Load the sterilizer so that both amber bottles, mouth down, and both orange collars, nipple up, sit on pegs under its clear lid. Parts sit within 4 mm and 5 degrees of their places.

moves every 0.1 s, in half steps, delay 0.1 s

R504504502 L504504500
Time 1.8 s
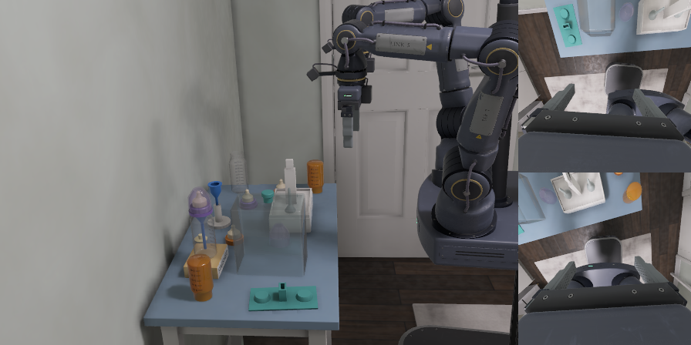C522 R564609634500600500529500596110e643553667 L548610557500600500528500596110e627557521

R504500496 B504500502
B516501508
B531503516
B544505523
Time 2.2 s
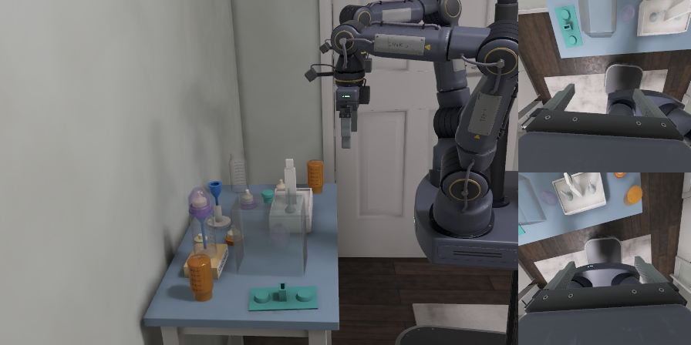C522 R558608633499600500526500597110e634553668 L543609556500600500526500597110e622557522

B552506528
B556506530
B555506528
R510498497 B549505525
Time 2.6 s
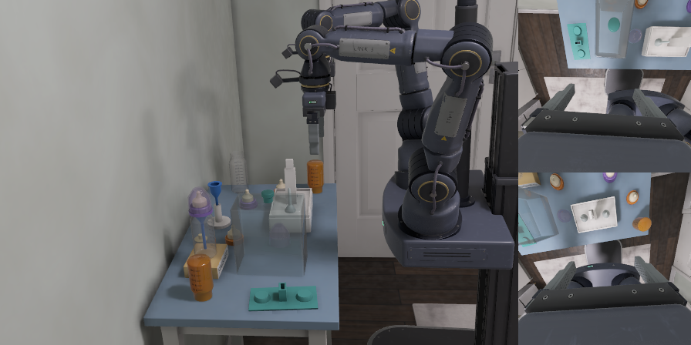C522 R530609629500600500518500598110e605553670 L522610550500600500518500598110e605557524

B539504521
B526503514
B512502507
hold
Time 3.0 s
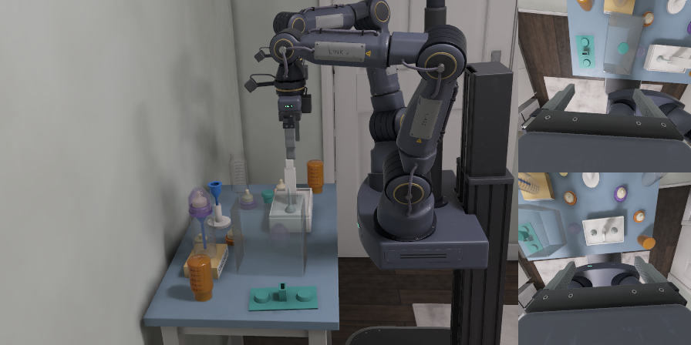C522 R517609625500600500513500599110e590553670 L512610546501600500513500599110e597557524

hold
hold
hold
hold
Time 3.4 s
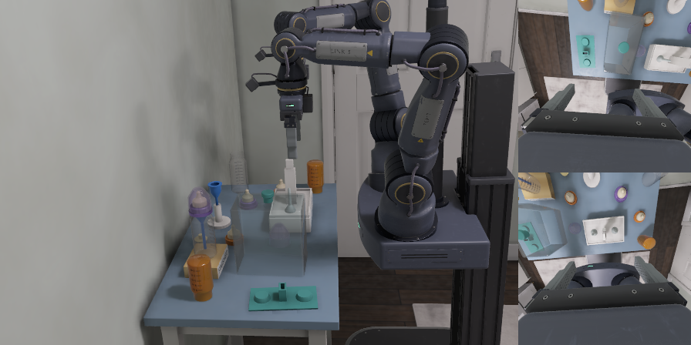C522 R517609625500600500513500599110e590553670 L513609546500600500513500599110e597557524

hold
hold
R507514511500500500461 L504504500
R512526521
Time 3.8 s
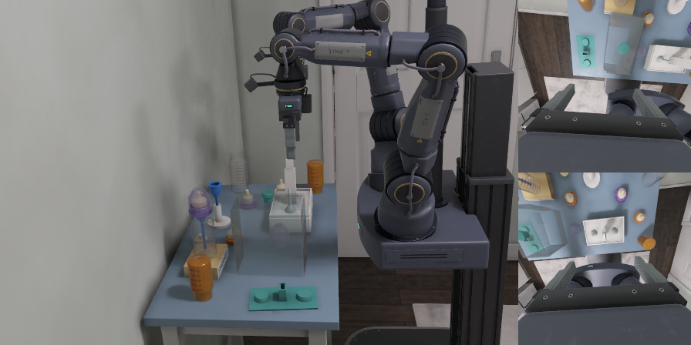C522 R518610626500600500513500599110e590553671 L513610546500600500513500599110e597557524

R518542538500496500500
R525558551500492500500
R528570561500488500500
R531576568500484500500
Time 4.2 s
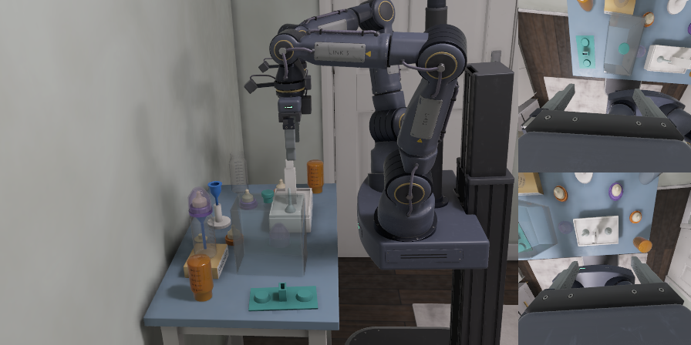C522 R521622637500600500507500600083e596554677 L513610546500600500513500599110e597557524

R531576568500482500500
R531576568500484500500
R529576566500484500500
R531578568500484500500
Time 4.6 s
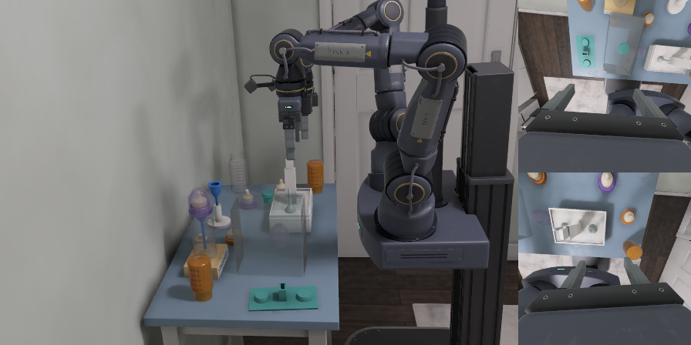C522 R527639652500600500494500600071e603555682 L513610546500600500513500599110e597557524

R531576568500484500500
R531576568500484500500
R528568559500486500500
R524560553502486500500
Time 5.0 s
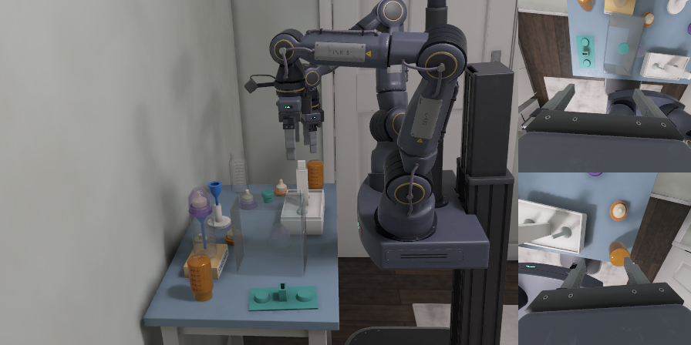C522 R533656666500600499482501598071e605556683 L513610546500600500513500599110e597557524

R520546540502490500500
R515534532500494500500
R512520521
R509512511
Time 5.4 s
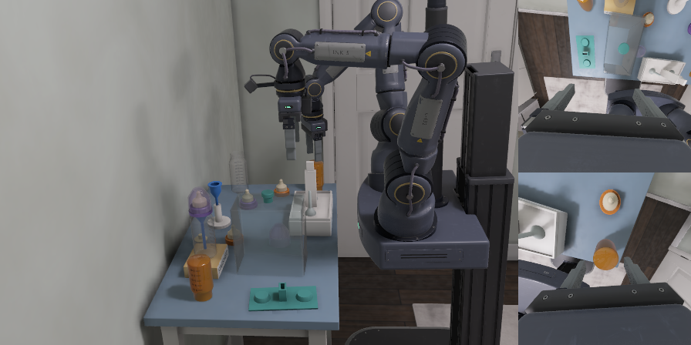C522 R535664674500600499477501597071e603556682 L513610546500600500513500599110e597557524

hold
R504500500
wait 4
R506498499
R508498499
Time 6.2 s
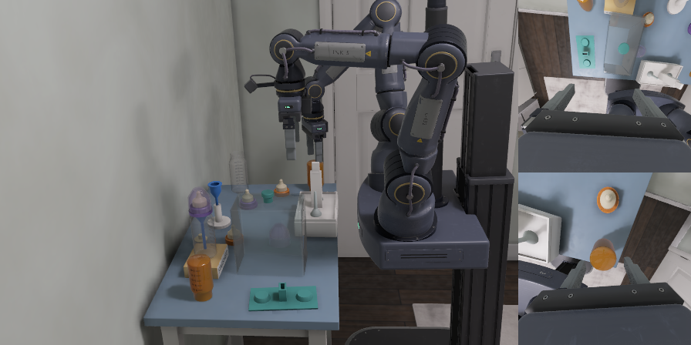C522 R535665674500600500477501597071e603556682 L513610546500600500513500599110e597557524

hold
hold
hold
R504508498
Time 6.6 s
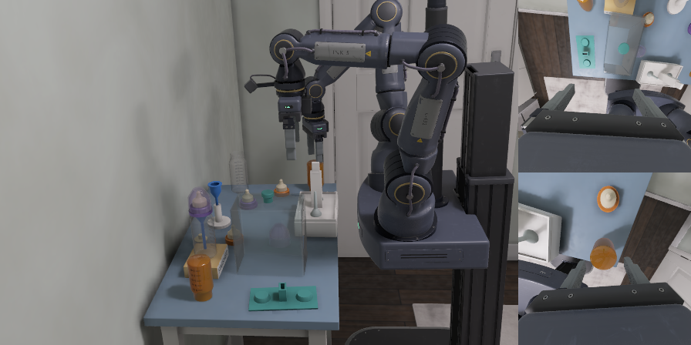C522 R536665674500600500477501597071e603556682 L513610546500600500513500599110e597557524

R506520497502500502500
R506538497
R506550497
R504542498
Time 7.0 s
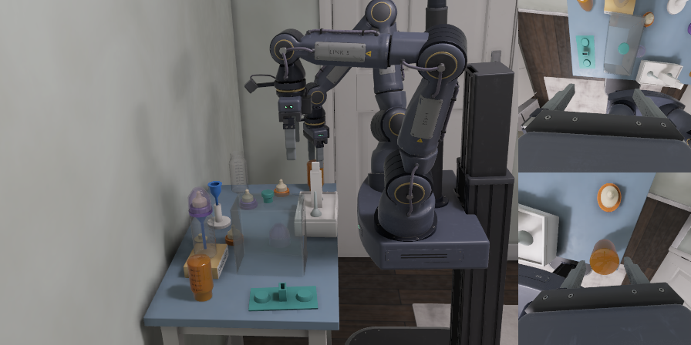C522 R536673674499600500477500597071e596555681 L513610546500600500513500599110e597557524

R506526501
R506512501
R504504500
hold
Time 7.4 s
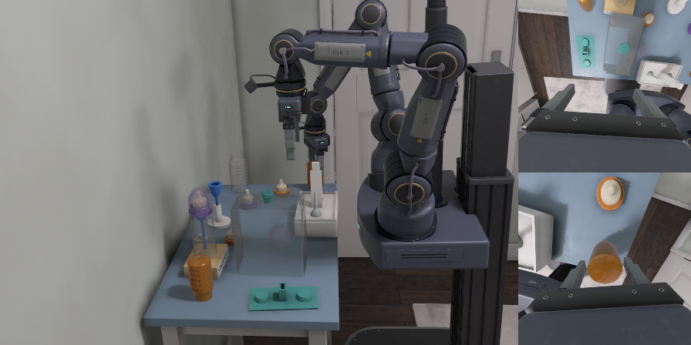C522 R536677674499600500477500597071e592556681 L513610546500600500513500599110e597557524

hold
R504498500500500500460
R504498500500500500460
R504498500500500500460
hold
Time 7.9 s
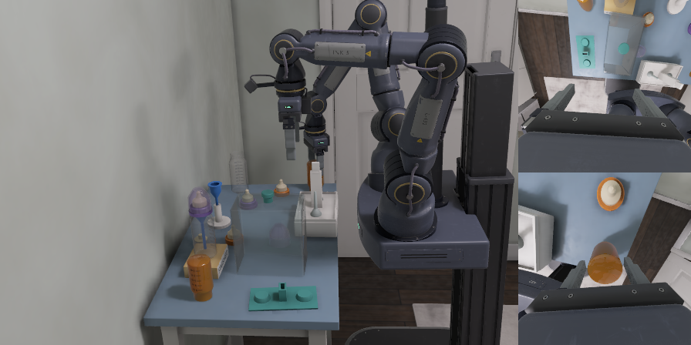C522 R536677674500600500477500597071e592556681 L513610546500600500513500599110e597557524

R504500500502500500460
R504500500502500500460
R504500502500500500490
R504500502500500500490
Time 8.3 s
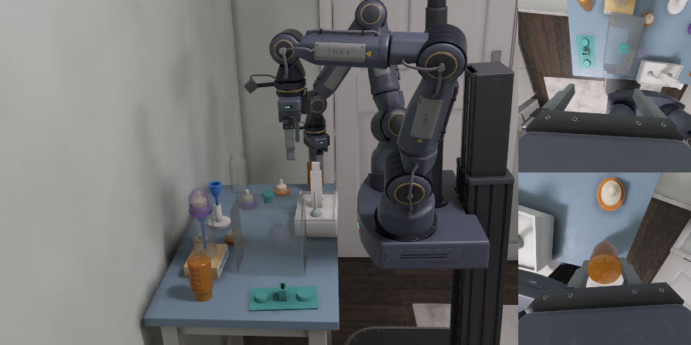C522 R536676674500600500477500597054e592556681 L513610546500600500513500599110e597557524

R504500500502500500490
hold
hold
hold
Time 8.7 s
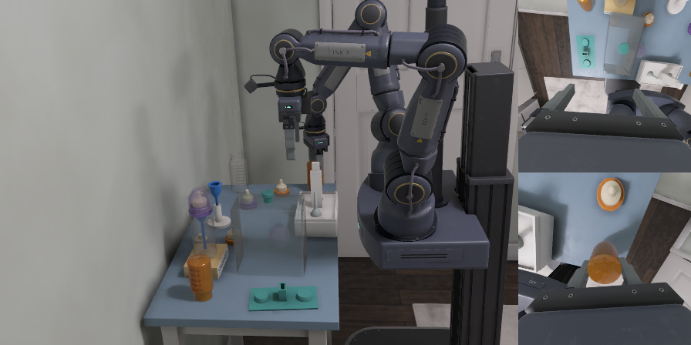C522 R536676674500600500477500597054e592556681 L513610546500600500513500599110e597557524

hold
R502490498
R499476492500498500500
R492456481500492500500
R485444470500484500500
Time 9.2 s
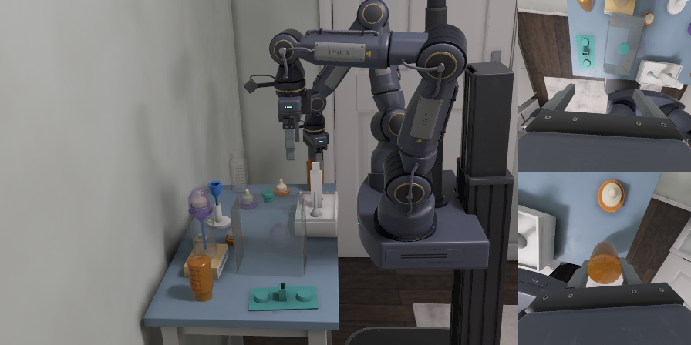C522 R535673672500600500475500597054e596555681 L513610546500600500513500599110e597557524

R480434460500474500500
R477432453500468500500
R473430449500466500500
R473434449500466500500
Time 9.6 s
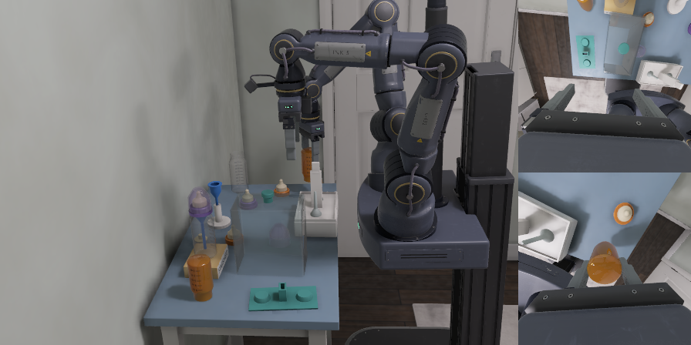C522 R530659664499600500456499590054e600555681 L513610546500600500513500599110e597557524

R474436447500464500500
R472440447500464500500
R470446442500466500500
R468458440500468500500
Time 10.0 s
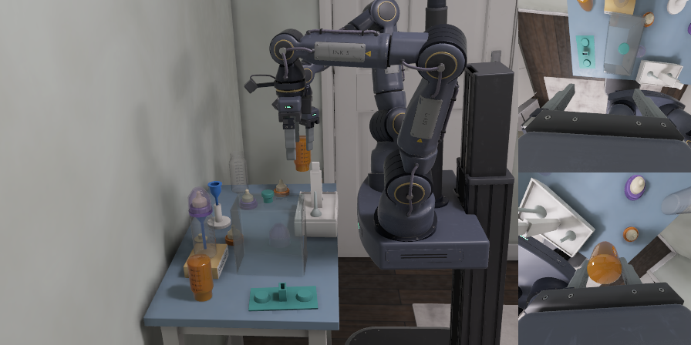C522 R523645652499600500433499575054e597555679 L513610546500600500513500599110e597557524

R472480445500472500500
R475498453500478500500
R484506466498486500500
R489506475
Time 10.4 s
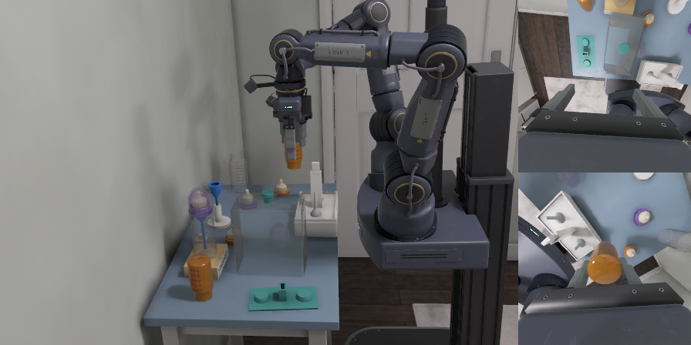C522 R516641641500600501420499561054e588555675 L513610546500600500513500599110e597557524

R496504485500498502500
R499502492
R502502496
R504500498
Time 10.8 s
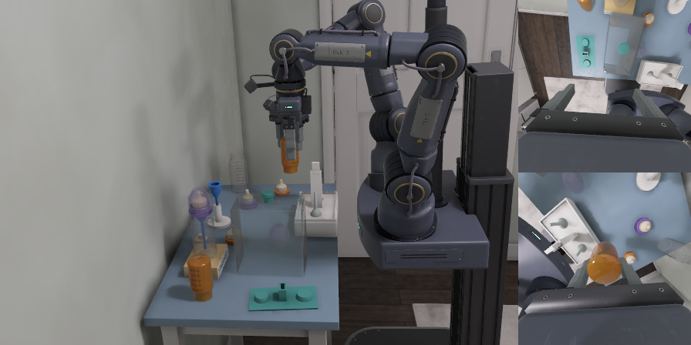C522 R514642638499600500419499559054e586555674 L513610546500600500513500599110e597557524

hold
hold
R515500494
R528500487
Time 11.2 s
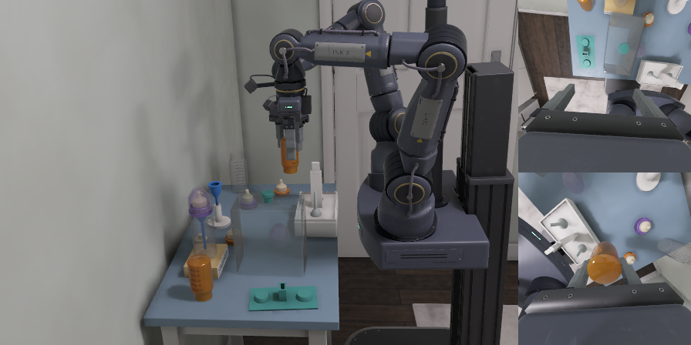C522 R515642638499600500419499559054e587555674 L513610546500600500513500599110e597557524

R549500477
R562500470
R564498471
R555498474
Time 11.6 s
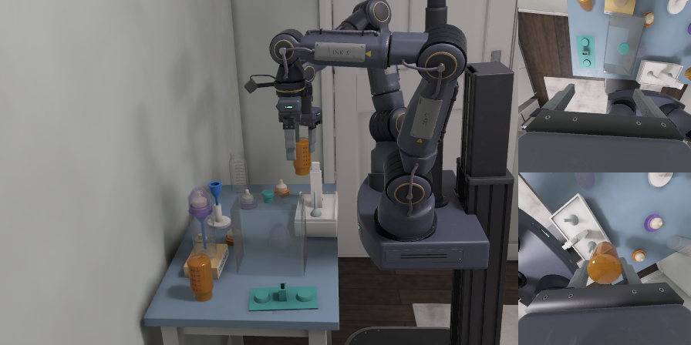C522 R526642633499600500419499559054e593554676 L513610546500600500513500599110e597557524

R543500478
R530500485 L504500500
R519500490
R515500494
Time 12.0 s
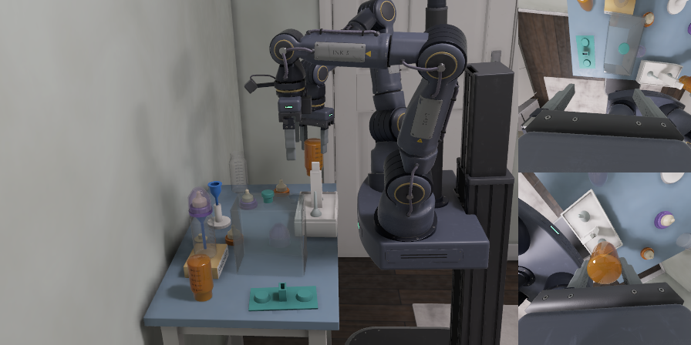C522 R532642630499600500419499559054e596554677 L513610546500600500513500599110e597557524

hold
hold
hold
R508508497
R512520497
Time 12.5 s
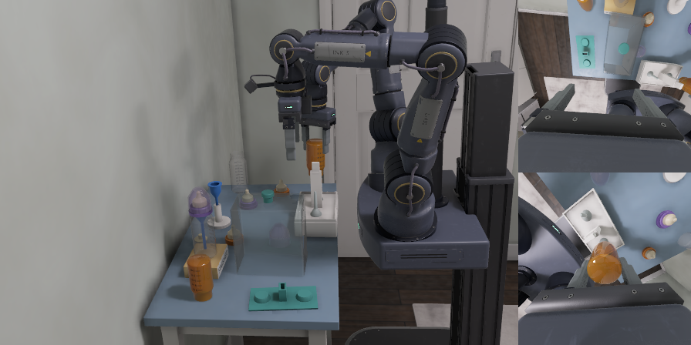C522 R533642630499600500419499559054e596554677 L513610546500600500513500599110e597557524

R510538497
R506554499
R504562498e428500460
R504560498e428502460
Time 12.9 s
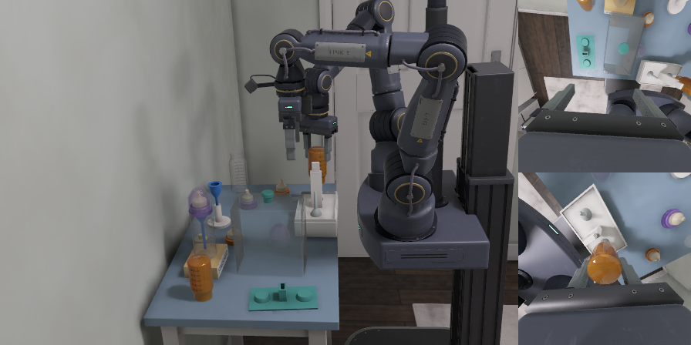C522 R534652630499600500419499559054e591554674 L513610546500600500513500599110e597557524

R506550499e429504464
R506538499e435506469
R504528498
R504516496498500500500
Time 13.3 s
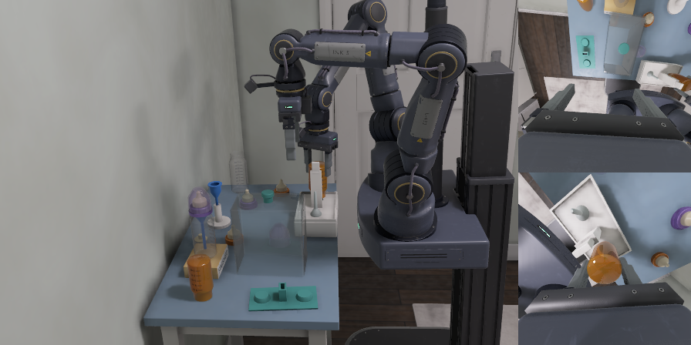C522 R534662630499600500419499559054e586554671 L513610546500600500513500599110e597557524

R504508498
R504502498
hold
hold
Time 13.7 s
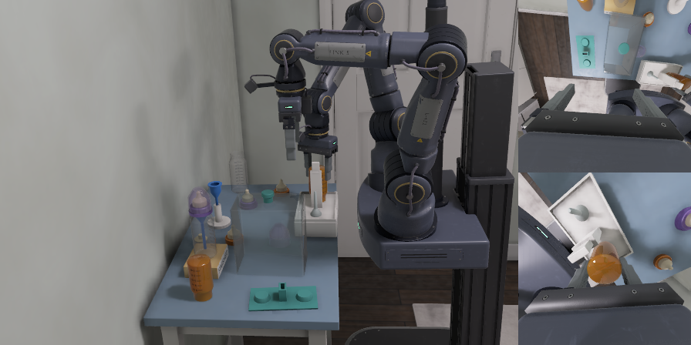C522 R534664629500600499419500559054e585554670 L513610546500600500513500599110e597557524

R504502498502500500516
hold
hold
hold
hold
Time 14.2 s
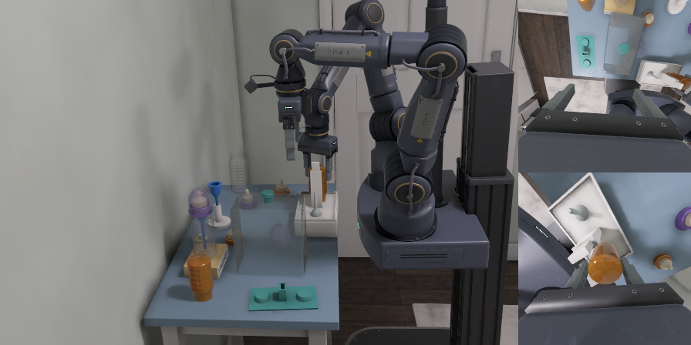C522 R534664629500600500419500559070e585554670 L513610546500600500513500599110e597557524

hold
hold
hold
R504486498 L494506497500500500461
R506472501500502500500 L481514494
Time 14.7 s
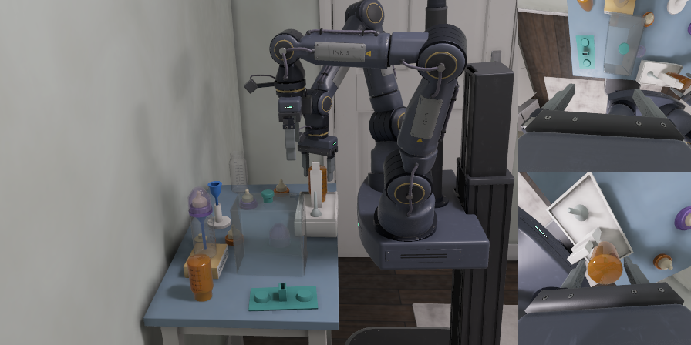C522 R534663630500600500419500559070e586554671 L512610546500600500513500599110e596557524

R507450509 L459530490500504500500
R510434521500504500500 L441542486500506500500
R517436548500508500500 L429550482500510500500
R522448573500510500500 L422554479500512502500
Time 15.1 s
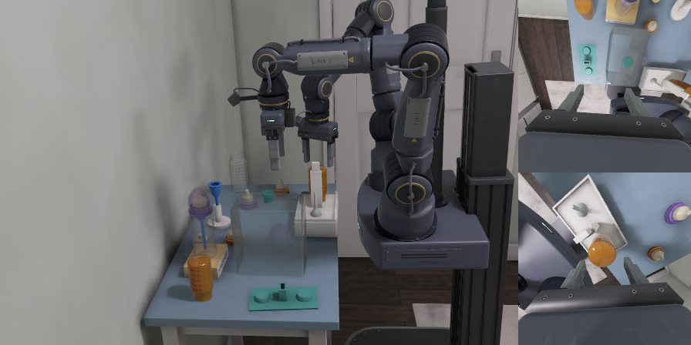C522 R535650635499600500421500562070e597554678 L499619543501600500517500598071e584556525

R527456587500510500500 L418558477500514502500
R530462592500510500500 L418558477500514502500
R530468592500510498500 L420558477500512502500
R530470594500510498500 L420560477500512502500
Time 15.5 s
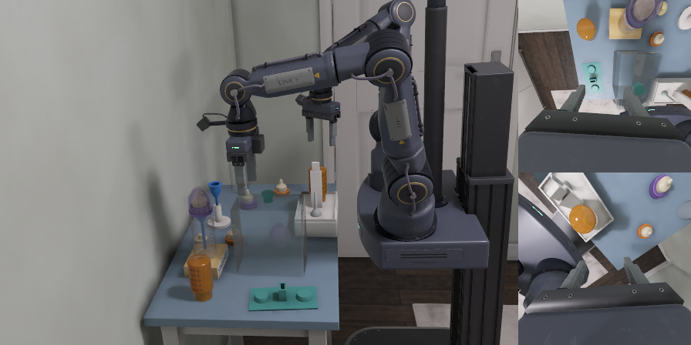C522 R541642655500600499426500568070e616559687 L481631538501600500527500596071e565558527

R528470594502510500500 L422562477500514502500
R528468596502510500500 L426566480500514502500
R530470596500510498500 L430570480500514502500
R530472598500510498500 L434574481500512502500
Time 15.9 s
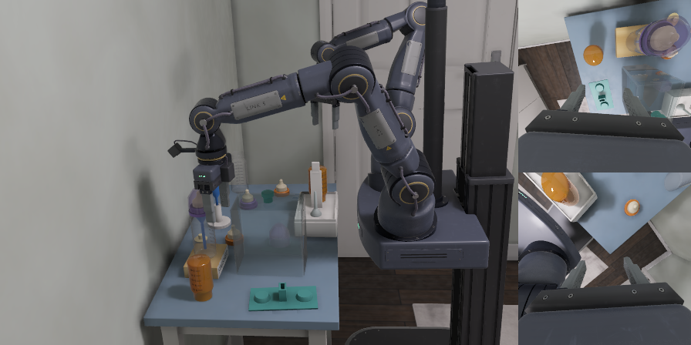C522 R546636676500600499432500573070e631563688 L463646534501600500537500593071e547566527

R528472596502510500500 L447572486500512502500
R528472598502510500500 L463568488500510502500
R527474589502510500500e446476494 L479554494500508502500
R524478579502508498500 L490542495
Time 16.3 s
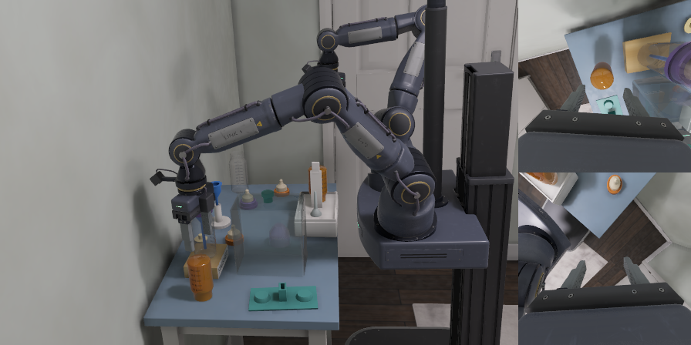C522 R551630696499600499437500578070e638566686 L454660531501600500544500590071e536575527

R520484558 L498530498500502502500
R514490534500502500500 L502518498
R508494515 L504510500
hold
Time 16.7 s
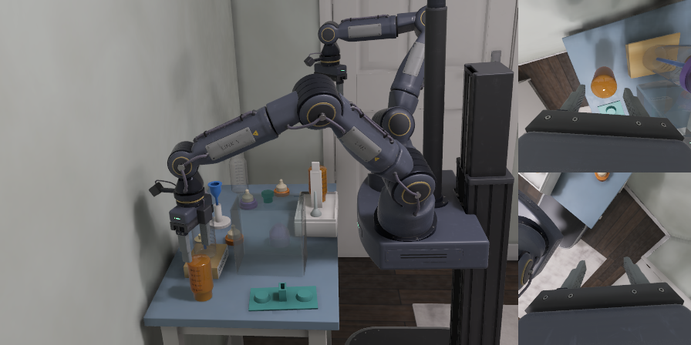C522 R554627705500600500439500579070e638566685 L453665531500600500545500589071e534576527

L504500498
hold
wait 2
R504502496
L506500499
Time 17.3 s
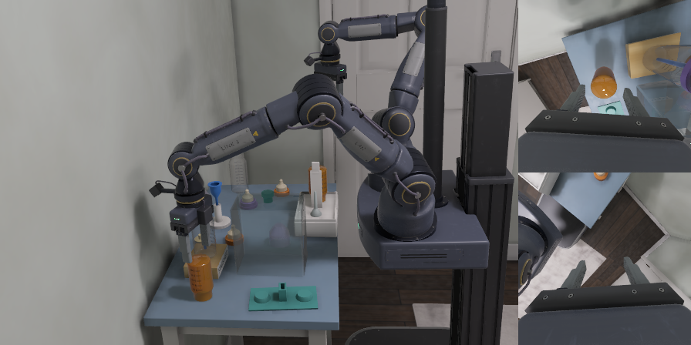C522 R553627705500600500439500579070e638566685 L453665531500600500545500590071e534576527

hold
hold
hold
L506510497
L507524495
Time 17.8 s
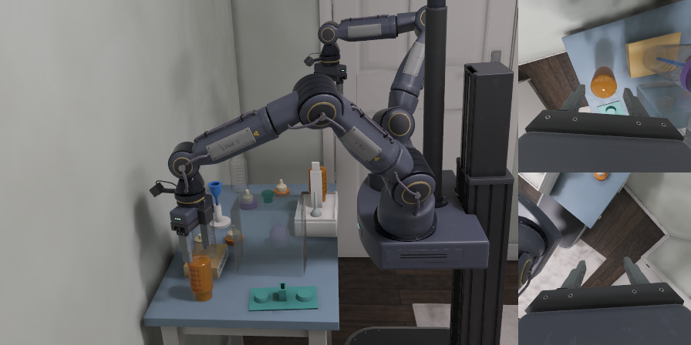C522 R553627705500600500439500579070e638566685 L453665531500600500545500590071e534576527

L507542495
L506552497
L504544498
L504530498
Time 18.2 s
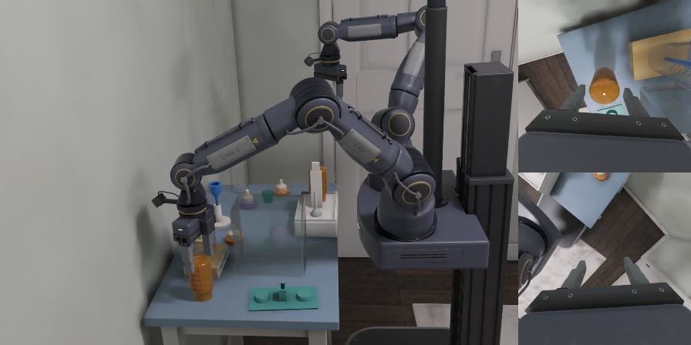C522 R553627705500600500439500579070e638566685 L454674530500600500545500590071e532579526

L504514498
hold
L504500500
hold
L504500498500500500460
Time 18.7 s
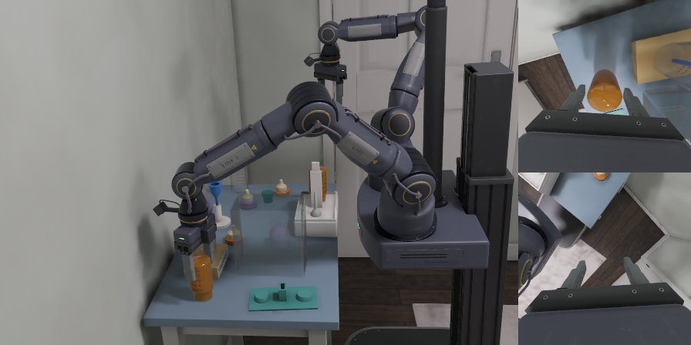C522 R553627705500600500439500579070e638566685 L454677530500600500545500590071e531580526

L504500498500500500460
L504500498500500500460
hold
L504502500500500500460
L504502500500500500490
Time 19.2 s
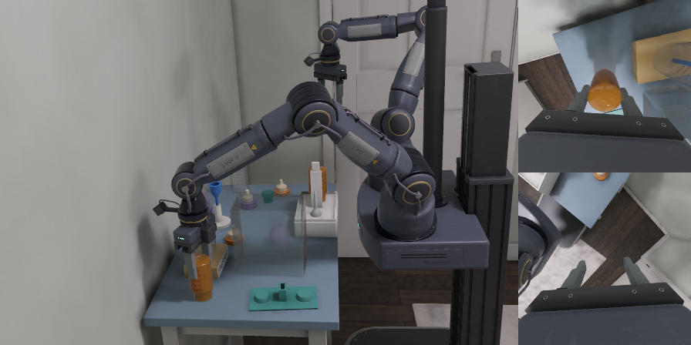C522 R553627705500600500439500579070e638566685 L454677530500600500545500590055e531580526

L504502500500500500490
L504502498500500500490
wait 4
L504488498
L504470498500502500500
L506440503500506502500
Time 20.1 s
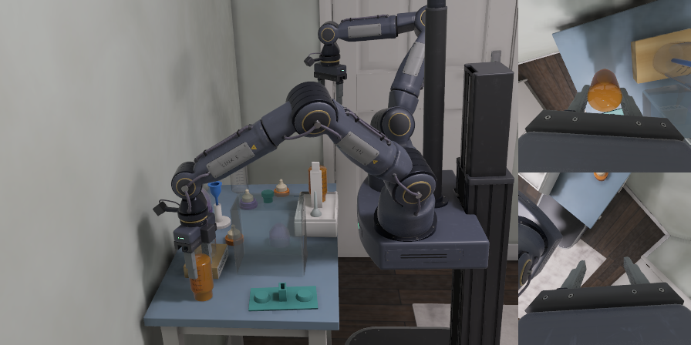C522 R553627705500600500439500579070e638566685 L454675530501600500545500589055e532579526

L510416505500510502500
L515402508500514500500
L519396512500518498500
L526396519500518500500
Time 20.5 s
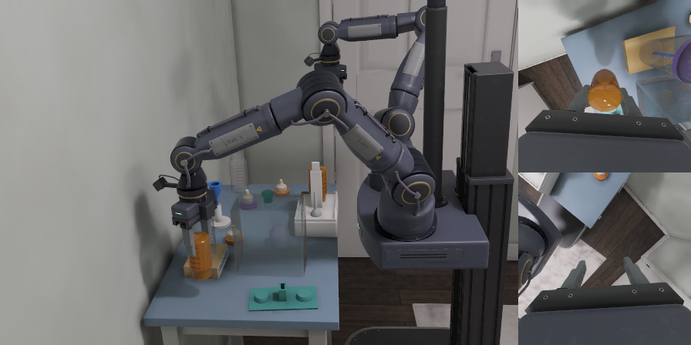C522 R553627705500600500439500579070e638566685 L455656532500600500552500585055e539572527

L533398526500518500500
L543406535500518500500
L548414543500520500500
L557424552500520498500
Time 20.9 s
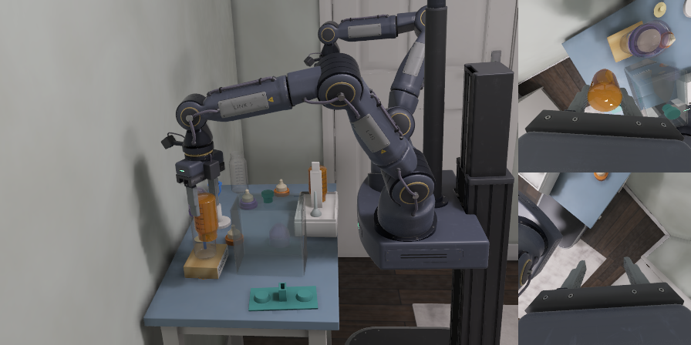C522 R553627705500600500439500579070e638566685 L462635539500600500564500577055e550564529

L566434559500518498500
L572448564500518500500
L575460566500518500500
L579472573500518500500
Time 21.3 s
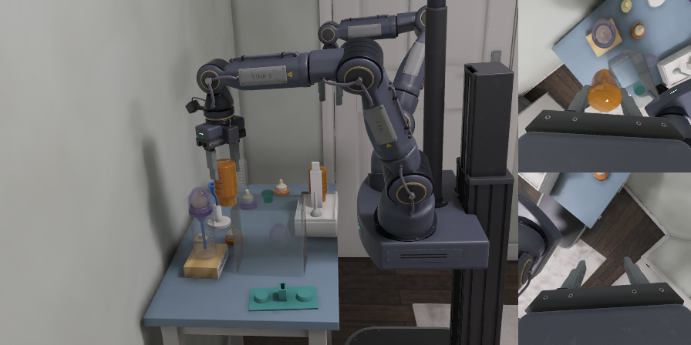C522 R553627705500600500439500579070e638566685 L476621552500600499574501567055e562559530

L580482575502520498500
L579490573502520498500
L582496575500518500500
L582502575500518500500
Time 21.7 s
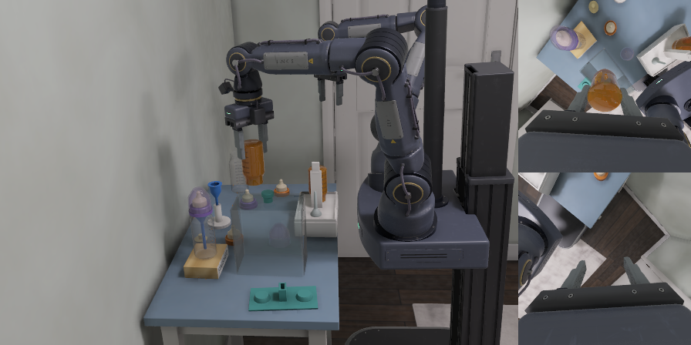C522 R553627705500600500439500579070e638566685 L493618569500600499583500556055e571556530

L582508575500518498500
L582514577502520498500
L580518575502520500500
L579526573502518500500
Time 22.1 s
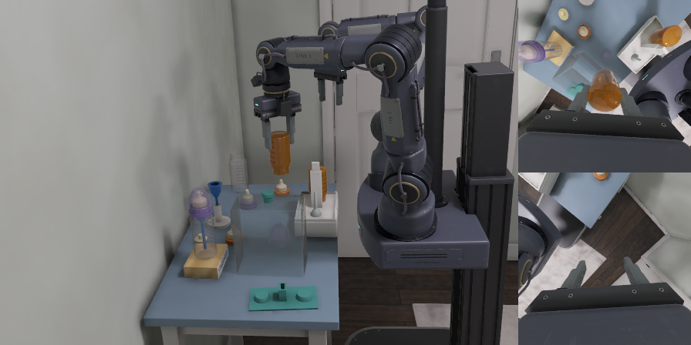C522 R553627705500600500439500579070e638566685 L510620585500600499590500543055e575555530

L577536571502518498500
L570550564500518498500
L559560553500518500500
L540562537502516500500
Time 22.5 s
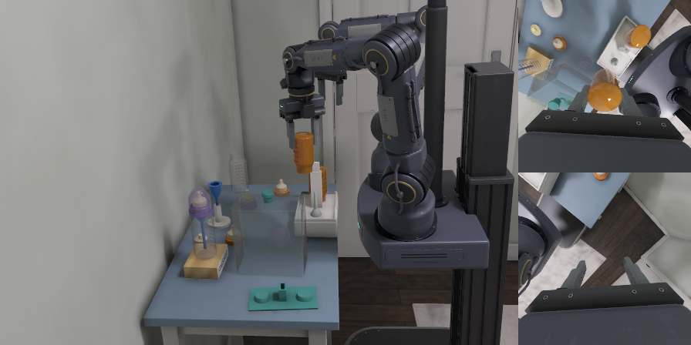C522 R553627705500600500439500579070e638566685 L525629600500600499595500531055e572555533

L528558523502512500500
L517546510
L508532503500504500500
L504518500
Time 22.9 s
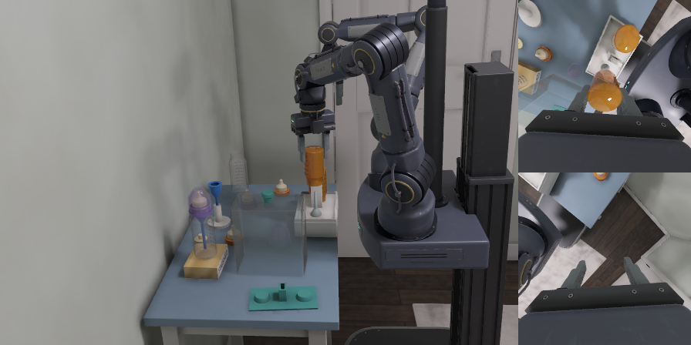C522 R553627705500600500439500579070e638566685 L529641604500600499597500524055e568555536

L504510500
L504504500
hold
hold
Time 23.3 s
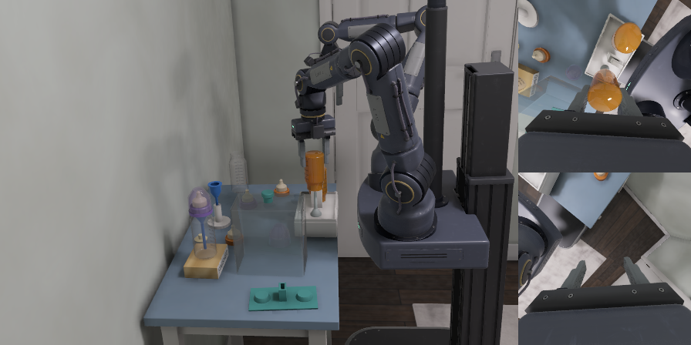C522 R553627705500600500439500579070e638566685 L529643604500600499597500523055e567555537

hold
hold
L506498501
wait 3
L506510501
L506522499
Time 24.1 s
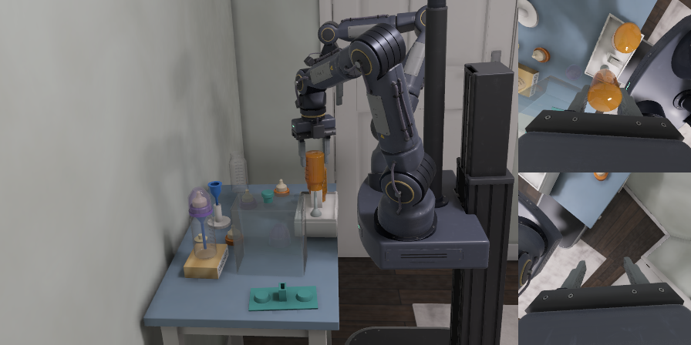C522 R553627705500600500439500579070e638566685 L530643604500600499597500523055e567555537

L506540499
L506554501
L504560500e428518532
L504558500
